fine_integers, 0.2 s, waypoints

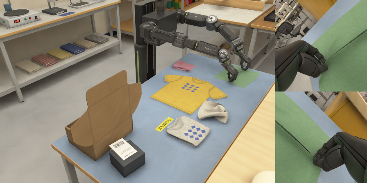R 726 -89 12, 0 0 -100, 100 -4 0, 0, tips 14 26 104, 18 38 104, 4 37 105, -11 38 102, -23 40 92. L 734 118 11, 0 0 -100, -100 4 0, 0, tips 15 -33 103, 18 -48 104, 3 -40 104, -11 -41 102, -24 -43 91. Base. Camera 1186 -1587 882, -56 62 -55, 76 65 -4
72580,-8854,1191,22679,21726,44,0,1417,2570,10384,1766,3825,10416,360,3683,10455,-1062,3775,10222,-2322,4009,9179,73384,11772,1143,-21718,22636,-24,0,1450,-3274,10308,1769,-4803,10388,320,-4027,10426,-1078,-4125,10171,-2365,-4300,9126,0,0,0

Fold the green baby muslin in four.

72580,-8854,3691,22573,21765,37,0,1436,3993,9975,1619,3021,10018,391,3392,10330,-1060,3856,10215,-2335,4033,9176,73384,11772,3643,-21709,22626,-20,0,1420,-4350,9914,1713,-4373,10280,389,-3672,10310,-1078,-4025,10171,-2347,-4340,9124,98,-3,1
